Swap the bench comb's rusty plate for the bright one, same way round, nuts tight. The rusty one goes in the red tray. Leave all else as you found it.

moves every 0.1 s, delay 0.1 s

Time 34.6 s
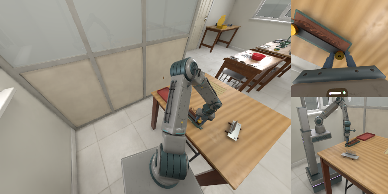C545 R606675353500600500579500439037e539560351

R500500500499550499500
R500500500500538499500
R500500500500521500500
R500500499500508500463
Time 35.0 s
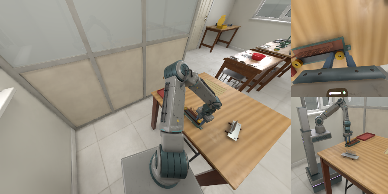C545 R606675353501600500530500405037e535564354

R500500500
hold
hold
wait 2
R500500500500487500500
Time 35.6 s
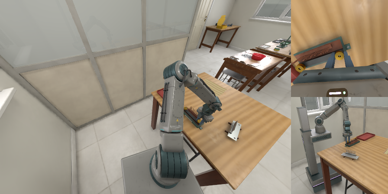C545 R606675353501600500523500403028e535564355

R500500500500472500500
R500499500500456500500e508489491
R500499500500445501500
R500498500500440501500
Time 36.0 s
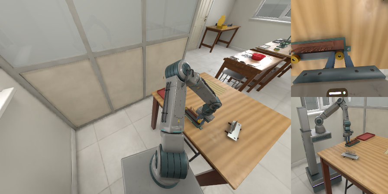C545 R606675353501600500563499423028e538560351

R499498500501439501500
R499498500501439501500
R499498500501439501500
R499498500500439501500
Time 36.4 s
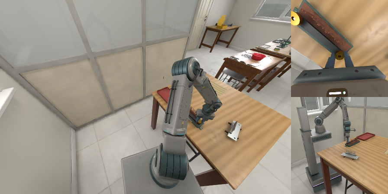C545 R606675353501600500599499487028e542555346

R499498500500439501500
R499498500500438501500
R499498500500438502500
R499498500500439502500
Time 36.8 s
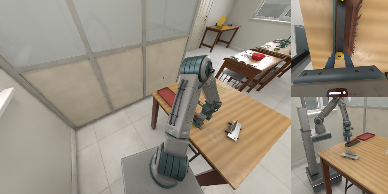C545 R606675353501600500566499575028e551549337

R499498500500439501500
R499498500500439501500
R499498500500439501500
R499498500500439501500
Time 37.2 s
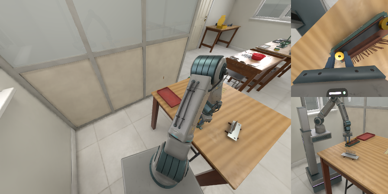C545 R606674353501600500485500599028e557546330

R499498500500439501500
R499498500500439501500
R499498499500439501500
R499498499500439501500
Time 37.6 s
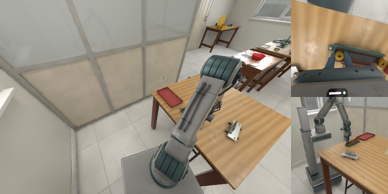C545 R606674353501600500421501562028e562545325

R499498499500439501500
R499498499500439501500
R499498500500439501500
R499498500500439501500
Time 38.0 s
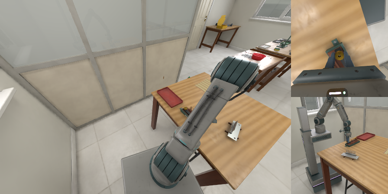C545 R606674353501600500405501469028e570544317

R499498499500439501500
R500498499500439501500
R500498500499439501500
R500498500499440501500
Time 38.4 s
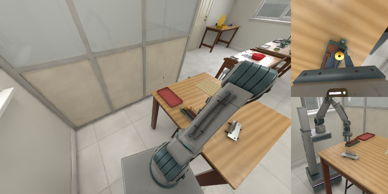C545 R606674353501600500462501407028e576545310

R500498500500441501500
R500498500500450501500
R500498500500462500500
R500498500500479500500
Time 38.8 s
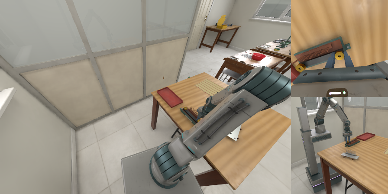C545 R606674353500600500531500405028e581546306

R500498500500492500500
hold
hold
R500499500500500500510
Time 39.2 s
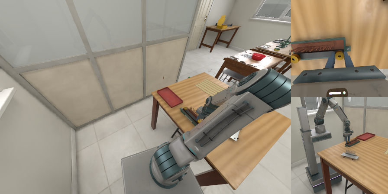C545 R606674353500600500548500412028e582547304

R500500500500502500509
R500501500500514500500
R499501500500528500500
R499500500500543500500
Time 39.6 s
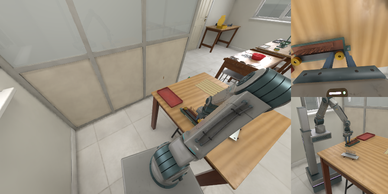C545 R606675353500600500531500405037e581546306

R499500499500554500500
R500500499499560500500
R500500500499561500500
R500500500500561499500
